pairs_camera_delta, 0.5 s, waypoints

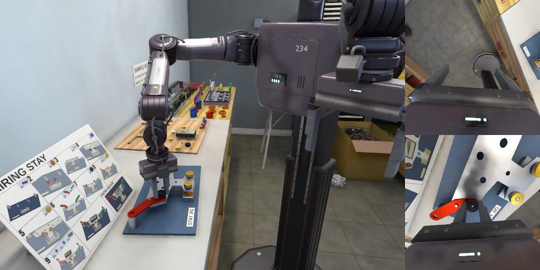R -135 186 859, 2 92 39, 86 -21 46, 27. L 230 31 418, 2 92 39, -67 -28 69, 110. Base. Camera 1441, -2 -92 -39

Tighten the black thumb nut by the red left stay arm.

R: position x=+0 y=+1 z=+0 rotation rx=+1.0 ry=+58.6 rz=+24.5 grip=-27 | L: position x=+0 y=+0 z=+0 | base forward=+0 left=+0 turn_left=+0.0
